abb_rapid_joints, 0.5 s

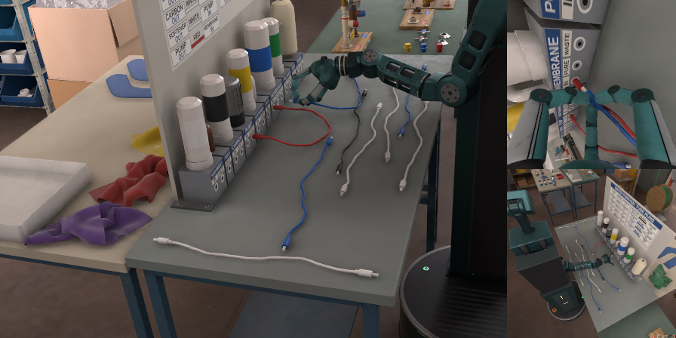R joints 111 14 88 61 -30 146, 8 -566 54, 34 -70 -63, 25 71 -66, 11, tips 0 -12 137, 13 7 138, -13 7 137. Torso joints 661. Base. Camera 1656 18 850, -79 -36 -50, -35 93 -12
MoveAbsJ [110.6,13.8,88.1,61.1,-30.4,145.6], vmax, fine, tool0;
g_MoveTo 11.1;
Set_thumb [0.0,-12.3,136.8];
Set_index [12.7,7.3,137.6];
Set_middle [-12.6,7.3,137.5];
Set_torso [661.0];
Set_base [0.0,0.0,0.0];

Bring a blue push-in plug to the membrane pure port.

MoveAbsJ [109.3,18.1,77.6,67.2,-24.1,140.3], vmax, fine, tool0;
g_MoveTo 0.0;
Set_thumb [0.0,-11.9,136.7];
Set_index [-6.3,-3.7,120.6];
Set_middle [6.3,-3.7,120.4];
